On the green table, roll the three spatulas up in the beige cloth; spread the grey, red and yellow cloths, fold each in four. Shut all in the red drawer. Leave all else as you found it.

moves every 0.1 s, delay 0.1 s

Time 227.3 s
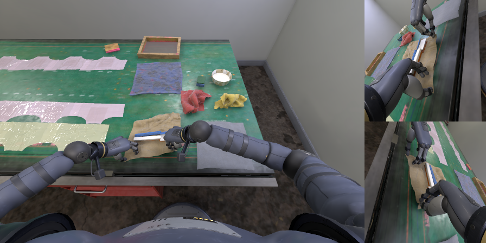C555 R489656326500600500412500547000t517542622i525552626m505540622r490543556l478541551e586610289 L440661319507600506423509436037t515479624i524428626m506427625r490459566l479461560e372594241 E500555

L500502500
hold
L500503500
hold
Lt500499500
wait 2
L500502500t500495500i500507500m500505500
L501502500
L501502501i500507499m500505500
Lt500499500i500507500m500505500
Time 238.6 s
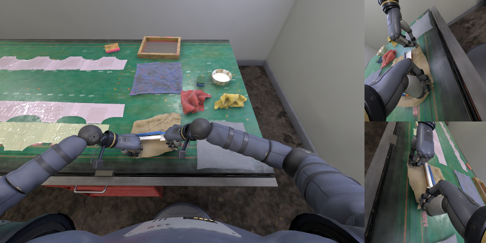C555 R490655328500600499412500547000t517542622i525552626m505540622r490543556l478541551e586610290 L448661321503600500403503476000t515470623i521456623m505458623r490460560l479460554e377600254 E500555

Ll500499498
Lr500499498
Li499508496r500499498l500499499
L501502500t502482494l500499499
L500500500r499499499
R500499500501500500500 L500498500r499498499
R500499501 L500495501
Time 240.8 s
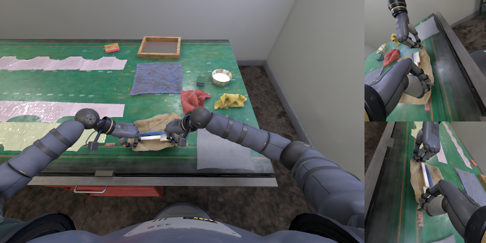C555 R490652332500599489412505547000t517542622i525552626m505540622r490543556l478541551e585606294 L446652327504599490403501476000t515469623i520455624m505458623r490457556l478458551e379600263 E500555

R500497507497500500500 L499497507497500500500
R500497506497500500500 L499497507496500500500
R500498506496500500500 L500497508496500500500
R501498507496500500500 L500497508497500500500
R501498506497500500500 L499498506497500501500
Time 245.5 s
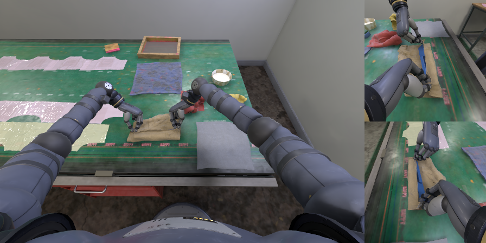C555 R493653353500581442412527539000t517542622i525552626m505540622r490543556l478541551e560596309 L444654349503582443403489479000t515469623i520455624m505458623r490457556l478458551e407598299 E500555

R500502502 L500503501499500500500
hold
hold
hold
hold
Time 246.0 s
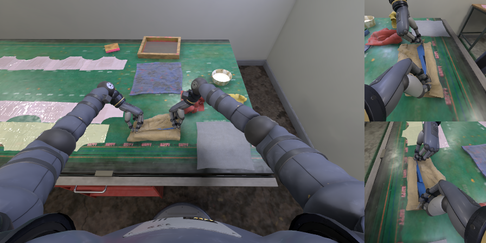C555 R493654354499581441412527538000t517542622i525552626m505540622r490543556l478541551e558596310 L444655350503581442403488479000t515469623i520455624m505458623r490457556l478458551e409598301 E500555

hold
R500501502 L499500502
R501502503 L499501503
R501502504t500512495i496491496m500499499 L500502503
R501502503 L500502503
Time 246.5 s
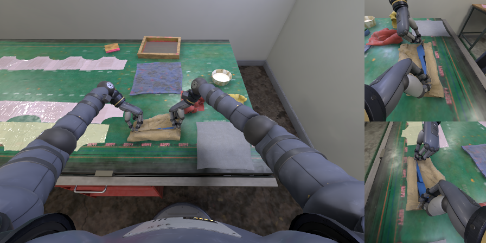C555 R493655354499581441412527538000t517542622i525552626m505540622r490543556l478541551e557596310 L443656351503581442403488479000t515469623i520455624m505458623r490457556l478458551e410597301 E500555

R500501502500500499500i496490496m500498499 L499501502
Rt501512495
Rt501513495
Ri498488495
Lt502483495
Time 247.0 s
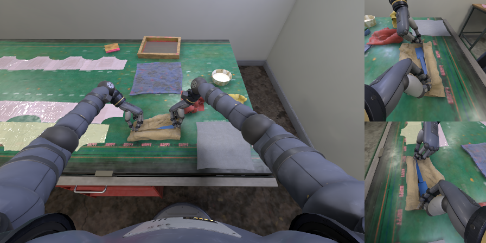C555 R493655355500581441412528538000t517542622i523553626m506540622r490543556l478541551e555595310 L443656352503581442403488479000t515469623i520455624m505458623r490457556l478458551e411597302 E500555

Rt499507497i498494497m500503500r500499502l500500501 L500500500500500499500t501488497i501504499m500499499r500501502l500500501
Rt498495500i499505499m501514502r500499503l500499503 Lt500496500i504487503m501486502r500502506l500501503
Rt498486502i500513501m502522504r500497508l500499505 Lt500503501i503482502m501482502r501503507l501503506
Rt498484503i499512500m501521504r500498505l501499504 Lt499506501i501482500m501482501r500502507l501502506
Rm500514502 Lm500488501
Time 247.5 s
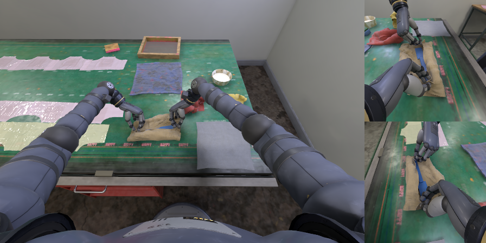C555 R493656355500581441412528538009t516535623i524561626m507557625r490541561l478540555e556595310 L443656352504581442403489479011t515468624i524441626m506443625r490460562l478461556e411597302 E500555

Rt499496501r500500502l500500502 Li500496499m500494500r500500502
Rl500500502 Li500499500r500500502l500500502
Rr500500502
Ri501499500r500500502l500500501
Rl500500501
hold
Rl501499501
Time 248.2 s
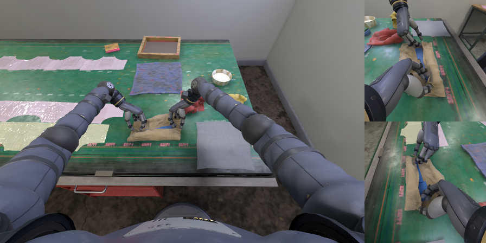C555 R493656355500581441412528538022t515528625i524565625m507566625r490540566l479539559e555595310 L443656352504581442403489479023t515472624i523434625m506434625r490460566l478461560e411597302 E500555

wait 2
R501497501503500501500t500493500i500508500m500507500 L500497501503500501500t500509500i500491500m500491500
R501493503506500501500t500488500i500512500m500512500 L500494503506500501500t500512500i500489500m500488500
R501490504508500500500 L499491504509500500500
R501490505510500500500 L499490506510499500500
R501491506510501500500 L499491506510498500500
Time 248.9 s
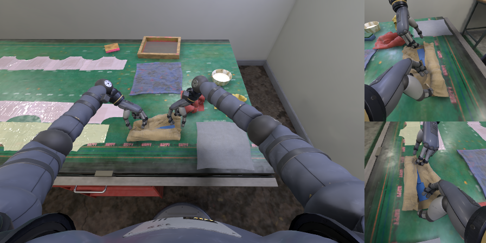C555 R493652357500586450412524541044t515517625i524576626m507577626r490540566l479539559e560595310 L443653354503587451403491478045t515483624i523424625m506423625r490460566l478461560e407597300 E500555

R501493507509503500500 L498492505510497500500
R502493507508504500500e516498499 L497493505509494500500
R501493506508505500500 L497494505509491500500
R501493507508506499500 L497494505509490501500
R501494506508507499500 L497494504508489501500
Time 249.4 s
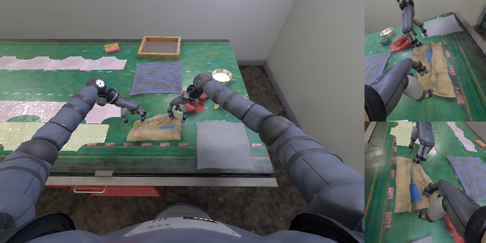C555 R494649362497594465415517551046t515516625i524577625m507578626r490540566l479539559e568595309 L442649358507594468406495466046t515484624i523423625m506422625r490460566l478461560e399599292 E500555

R501495506507508499500 L497495504508487501500
R502496507507508499500 L497496504507487501500e484499483
R501496507507508499500 L498496504507487502500e486498485
R501497506506508498500 L498497503507487502500
R500499505506508498500 L499498503506488502500
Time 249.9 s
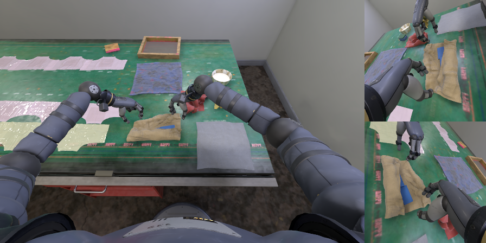C555 R495646366495598479425511565046t515516625i524577625m507578626r490540566l479539559e574596307 L441647361509598484417499444046t515484624i523423625m506422625r490460566l478461560e390599283 E500555

R500499505506508498500 L498499503505489503500
R501499506506508498500 L499500503504489504500
R501500506506508498500 L499500503504489504500
R501501505506508498500 L499501502504489504500
R501501505505508498500 L499501502503488504500
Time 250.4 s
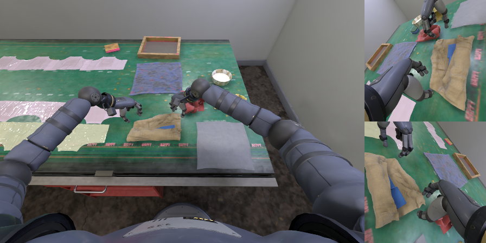C555 R495646370497599490436505577046t515516625i524577625m507578626r490540566l479539559e575596306 L440647363506600495432500427046t515484624i523423625m506422625r490460566l478461560e387600278 E500555

R500501504505509499500 L499502502502488503500
R500502504505509499500 L499502502503489503500
R500502503504508498500 L500501501502491503500
R500502503503506498500 L500501501501493502500
L500501501501496501500
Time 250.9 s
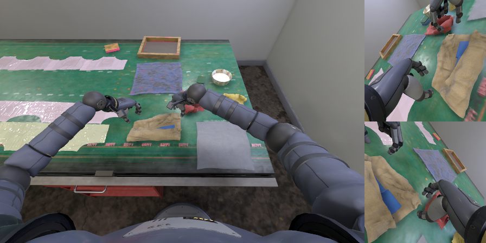C555 R495647372499600499449500586046t515516625i524577625m507578626r490540566l479539559e574599305 L439648364500600499448500415046t515484624i523423625m506422625r490460566l478461560e386601275 E500555

hold
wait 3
L500500499
L501501499
hold
hold
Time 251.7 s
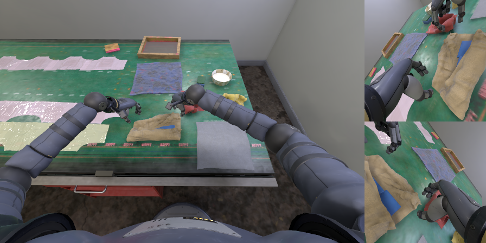C555 R495647373500600500450500587046t515516625i524577625m507578626r490540566l479539559e574599305 L439648364500600500450500414046t515484624i523423625m506422625r490460566l478461560e387602274 E500555

hold
L501500500500503500500
L503500500500506500500
L505500501500510500500
L507500501500512500500
L508501501500513500500
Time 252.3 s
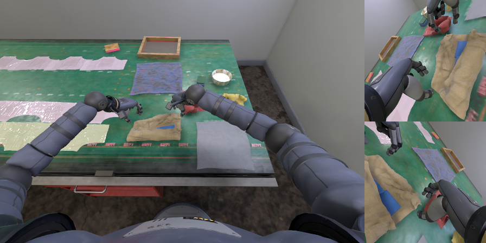C555 R495647373500600500450500587046t515516625i524577625m507578626r490540566l479539559e574599305 L441649364500600500442500419046t515484624i523423625m506422625r490460566l478461560e387602276 E500555

L508502502500514500500
L509502502500513499500
L509503502500513499500
L509504502500513500500
L510504502500513500500
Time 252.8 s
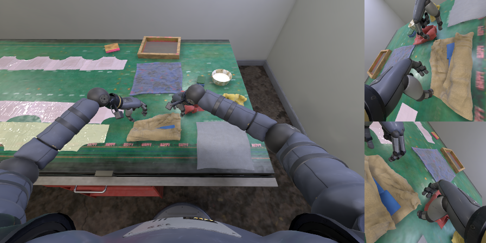C555 R495647373500600500450500587046t515516625i524577625m507578626r490540566l479539559e574599305 L445650365501600500423501436046t515484624i523423625m506422625r490460566l478461560e390601281 E500555

L511504502501513499500
L510505503501513499500
L511508503500514499500
L511511503500513499500
L510510503501510499500
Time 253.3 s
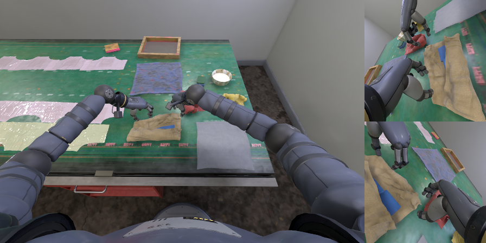C555 R495647373500600500450500587046t515516625i524577625m507578626r490540566l479539559e574599305 L451653367502600501409502458046t515484624i523423625m506422625r490460566l478461560e396602287 E500555

L507507502501508499500
L504504501
hold
hold
hold
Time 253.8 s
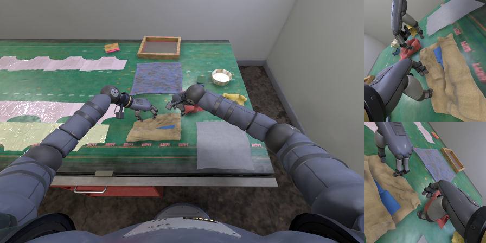C555 R495647373500600500450500587046t515516625i524577625m507578626r490540566l479539559e574599305 L455656368503600501405503469046t515484624i523423625m506422625r490460566l478461560e400603290 E500555

hold
hold
L499500500
hold
L499500500
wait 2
L500502500
L500504500
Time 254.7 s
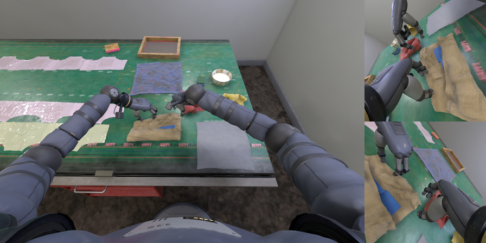C555 R495647372500600500450500587046t515516625i524577625m507578626r490540566l479539559e574599305 L454656368503600501405503469046t515484624i523423625m506422625r490460566l478461560e400603290 E500555

L501506499
L501507499
L501507500
L501505500
L501503500
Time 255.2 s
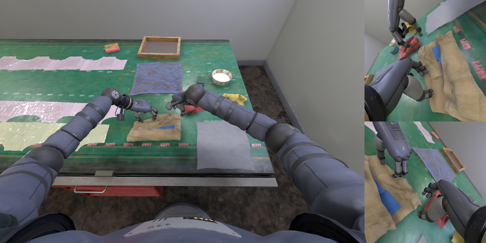C555 R495647373500600500450500587046t515516625i524577625m507578626r490540566l479539559e574599305 L454660368503600501405503469046t515484624i523423625m506422625r490460566l478461560e401604289 E500555

hold
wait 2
L500500500
L500501500
L500502500
L500502499
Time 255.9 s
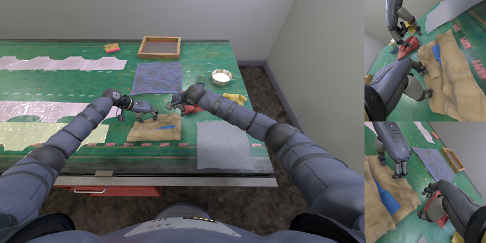C555 R495647373500600500450500587046t515516625i524577625m507578626r490540566l479539559e574599305 L454661368503600501405503469046t515484624i523423625m506422625r490460566l478461560e402604290 E500555

hold
L500502500
L500503500
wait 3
Lt501495500i500504500m500504500
hold
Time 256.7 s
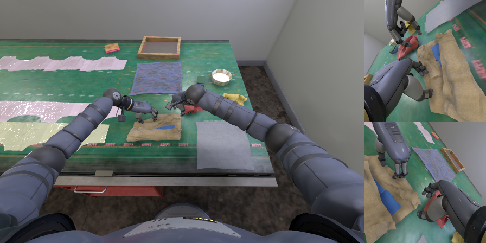C555 R495647373500600500450500587046t515516625i524577625m507578626r490540566l479539559e574599305 L454661368503600501405503469046t515484624i523423625m506422625r490460566l478461560e402604290 E500555

Li500504500m500504500
L501503500t500495500i500504500m500504500
Li500504500m500504500
Lt500500501i500504500m500504500
Li500504500m500504500
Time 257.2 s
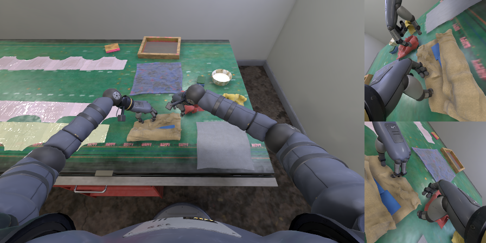C555 R495647373500600500450500587046t515516625i524577625m507578626r490540566l479539559e574599305 L454661368503600501405503469038t515483624i523430625m506429625r490460566l478461560e402604290 E500555

L501502500i500504500m500504500
Lt500499499i500504500m500504500
L500503500i500504500m500504500
Li500504500m500504500
Li500504500m500504500
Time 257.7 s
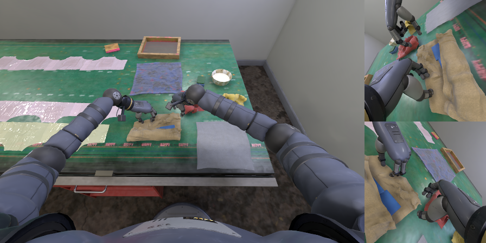C555 R495647373500600500450500587046t515516625i524577625m507578626r490540566l479539559e574599305 L455661368503600501405503469033t515484624i523436625m506435625r490460566l478461560e402604290 E500555

Li500504500m500504500
L500503500i500504500m500504500
Li500504500m500504500
Li500505500m500505500
Li500505500m500505500
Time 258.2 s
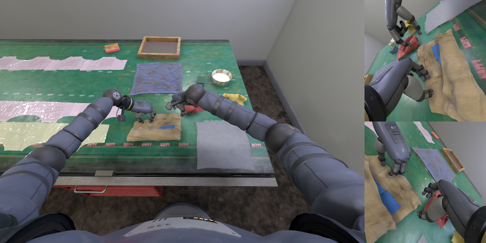C555 R495647373500600500450500587046t515516625i524577625m507578626r490540566l479539559e574599305 L454661368503600501405503469027t515484624i524443625m506442625r490460566l478461560e402604290 E500555

Li500505500m500505500
Li500505500m500505500
Li500505500m500505500
Li500506499m500505500
Lm500506500
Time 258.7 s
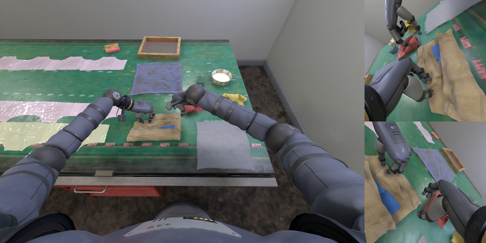C555 R495647373500600500450500587046t515516625i524577625m507578626r490540566l479539559e574599305 L454661368503600501405503469020t515484624i524450626m506448626r490460566l478461560e402604290 E500555

Lt501488500i499504499m500504498r500499499l501500499
L499504499t501479497i498506497m499507495r500500497l501500497
Lt502472494i496510496m499510494
Lt502476494m499509496r500500497l501500497
L501502500t502481495r500500497l501500497
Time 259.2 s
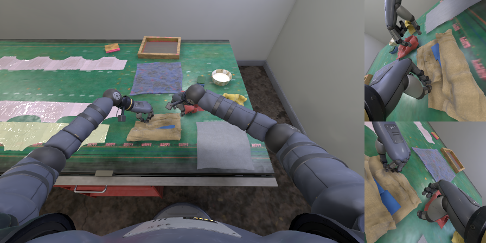C555 R495647373500600500450500587046t515516625i524577625m507578626r490540566l479539559e574599305 L454661368503600501405503469000t515472623i521458623m506457622r490460564l479461557e402604290 E500555

Lt502481494r500500497
L500503501r500500497l500500498
Lt502481494m500506497r500500497l500500498
Ll500500498
L501503501r500499498l500499498
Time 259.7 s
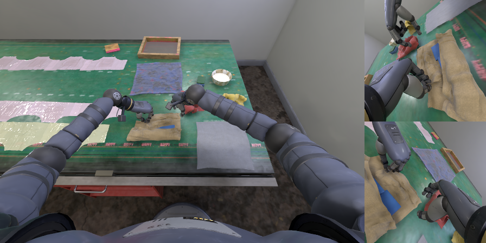C555 R495647373500600500450500587046t515516625i524577625m507578626r490540566l479539559e574599305 L455661368503600501405503469000t515471623i521457623m505458623r490460559l479461553e402605290 E500555

Lr500499498
hold
Lr500499499l500499499
hold
Lr499499499l500499499
L501503501r499499499
Lr499498499
hold
hold
hold
L501503501
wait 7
L500499500
L500498500
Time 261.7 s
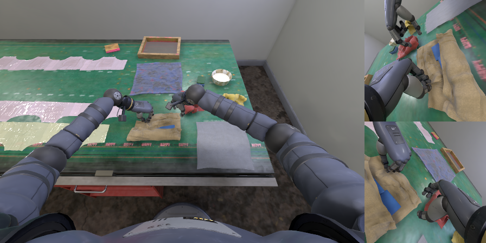C555 R495647373500600500450500587046t515516625i524577625m507578626r490540566l479539559e574599305 L455661368503600501405503469000t515471623i521457623m505458623r490457556l478459551e402604290 E500555

L500496500t502481494
L500492499
L499490498
L498491498
L498492498
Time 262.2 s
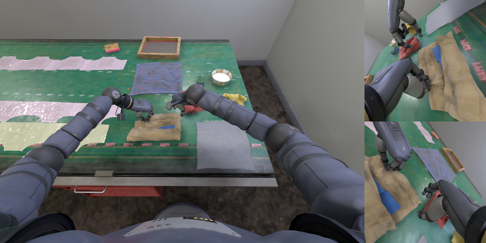C555 R495647373500600500450500587046t515516625i524577625m507578626r490540566l479539559e574599305 L455658367503600501405503469000t515470623i521456623m505458623r490457556l478459551e401604289 E500555

R500500500 L498492498
L499492497
L499492496
L499492495
L498493495
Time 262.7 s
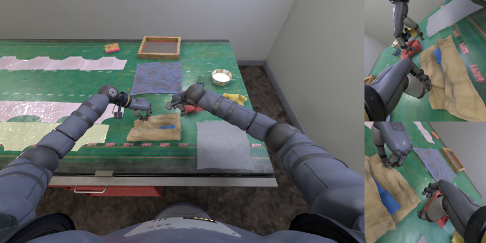C555 R495647372500600500450500587046t515516625i524577625m507578626r490540566l479539559e574599305 L454654366503600501405503469000t515470623i521456623m505458623r490457556l478459551e398603288 E500555

L498494496
L499496497
L500498498
hold
hold
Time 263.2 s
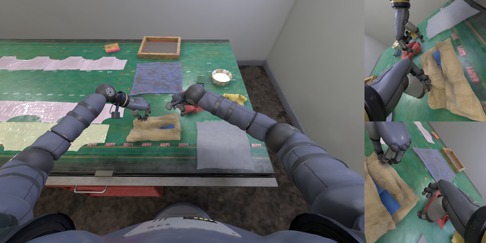C555 R495647372500600500450500587046t515516625i524577625m507578626r490540566l479539559e574599305 L453651364503600501405503469000t515470623i521456623m505458623r490457556l478459551e396602287 E500555

L499498498
L499497496
L499497495
L499498494
L499501495
L500504495
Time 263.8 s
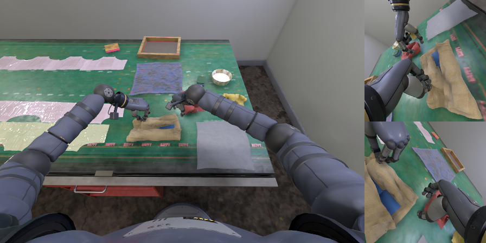C555 R495647372500600500450500587046t515516625i524577625m507578626r490540566l479539559e574599305 L453650362503600501405503469000t515470623i521456623m505458623r490457556l478459551e394602285 E500555

L500506496
L499508496
L499508496
L500507496
L500507496
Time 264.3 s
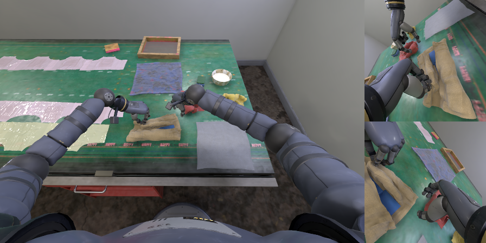C555 R495647372500600500450500587046t515516625i524577625m507578626r490540566l479539559e574599305 L452653359503600501405504469000t515470623i521456623m505458623r490457556l478459551e394603283 E500555

L500507496
L500507496
L500507496
L500506497
L500504497
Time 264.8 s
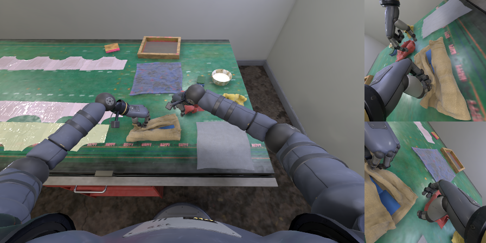C555 R495647372500600500450500587046t515516625i524577625m507578626r490540566l479539559e574599305 L452657357503600501405503469000t515470623i521456623m505458623r490457556l478459551e394604281 E500555

hold
hold
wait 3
Lt501486496i501501499m501499498r500501502l500501501
Lt500496499i503488502m501486501r500501504l501501503
Lt500503501i502480502m501480502r501503507l501502507
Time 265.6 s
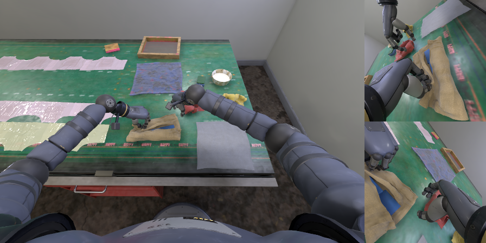C555 R495647372500600500450500587046t515516625i524577625m507578626r490540566l479539559e574599305 L452658357503600501405503469000t515469623i522456624m505457623r490457556l478459551e394605281 E500555

Lt499507502i502480502m501481502r500502508l501501505
Li500487500m500487501r500501505
Lm500494501r500500502l500500502
Lt500501500r500500501
Ll500500502
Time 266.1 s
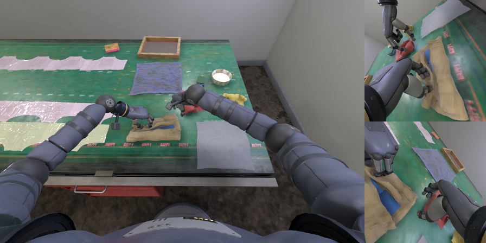C555 R495647372500600500450500587046t515516625i524577625m507578626r490540566l479539559e574599305 L452658357503600501405503469025t515474625i524434625m506433625r490460565l479461557e394605281 E500555

Lm500501500
hold
hold
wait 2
L500495500500501500500t500508500i500492501m500491500
L500490501t500510500i500490501m500489500
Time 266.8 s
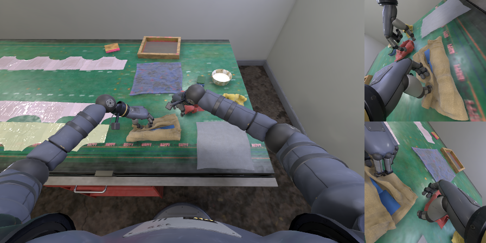C555 R495647372500600500450500587046t515516625i524577625m507578626r490540566l479539559e574599305 L452658357503600501405503469026t515474625i524433625m506433626r490460566l479461559e394605281 E500555

L499486502i500492500
L498486502
L495487503499498500500
L491489505499495500500
L486491506500491500500
